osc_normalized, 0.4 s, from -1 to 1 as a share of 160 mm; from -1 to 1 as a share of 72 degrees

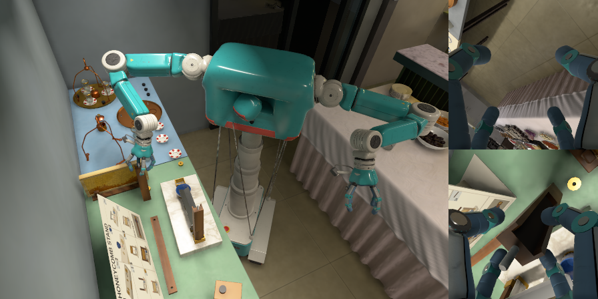R 376 -405 219, 32 -13 -94, -55 78 -29, 52, tips 0 -32 123, 32 0 123, 0 33 123, -32 0 123. L 418 431 382, 53 22 -82, -64 -54 -55, 82, tips 0 48 123, 48 0 123, 0 -47 123, -48 0 123. Base. Camera 1057 110 1160, -68 -16 -71, -27 96 4

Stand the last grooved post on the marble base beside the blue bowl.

[0.000, 0.000, 0.000, 0.000, 0.000, 0.000, 0.36, 0.000, 0.036, 0.000, -0.040, 0.000, 0.000, 0.000, -0.034, 0.000, 0.034, 0.000, 0.000, 0.000, 0.000, 0.000, 0.000, 0.000, 0.000, -0.30, 0.000, 0.000, 0.000, 0.000, 0.000, 0.000, 0.000, 0.000, 0.000, 0.000, 0.000, 0.000, 0.000, 0.000, 0.000]
